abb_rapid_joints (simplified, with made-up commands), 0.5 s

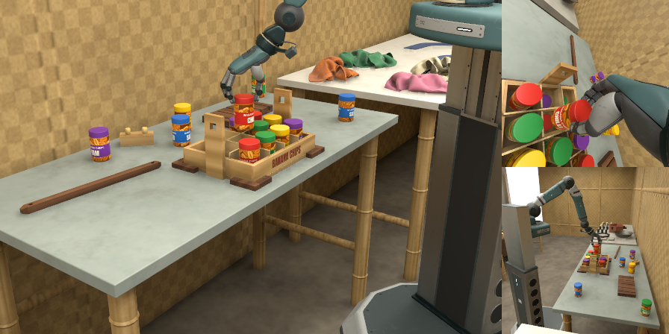R joints 32 49 115 -22 -16, 508 -278 189, -6 -16 -99, 94 -33 0, 47, tips 15 16 124, 21 77 125, 4 78 125. Torso joints 829. Base. Camera 1158 1019 572, -43 -83 -37, -89 46 -1
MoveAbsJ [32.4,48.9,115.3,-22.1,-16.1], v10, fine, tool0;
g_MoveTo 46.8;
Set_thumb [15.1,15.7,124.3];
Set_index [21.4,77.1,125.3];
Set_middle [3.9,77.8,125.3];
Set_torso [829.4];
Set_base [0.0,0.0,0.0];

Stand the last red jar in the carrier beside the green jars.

MoveAbsJ [32.9,52.7,113.5,-24.3,-16.5], v50, fine, tool0;
g_MoveTo 32.0;
Set_thumb [16.0,27.2,122.5];
Set_index [20.9,70.6,124.3];
Set_middle [3.9,73.8,124.3];
